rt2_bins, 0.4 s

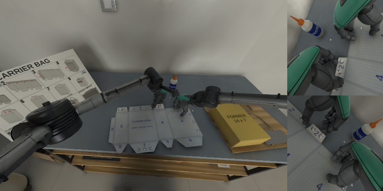R 535 -195 16, -3 3 -100, 95 31 -2, 37, tips 15 19 124, 21 70 125, 4 72 125, -13 75 122, -28 77 109. L 567 -78 37, -10 19 -98, -75 63 20, 40, tips 15 -19 125, 21 -74 125, 4 -75 125, -13 -75 121, -28 -77 109. Base. Head 0 34. Camera 167 0 495, 71 0 -70, 0 -100 0

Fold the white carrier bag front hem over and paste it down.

0 128 128 128 128 128 128 133 128 128 128 128 130 128 128 130 128 128 128 128 128 128 128 118 130 115 102 119 128 153 128 128 128 128 128 128 128 128 128 128 128 128 128 128 128 128 128 128 128 128
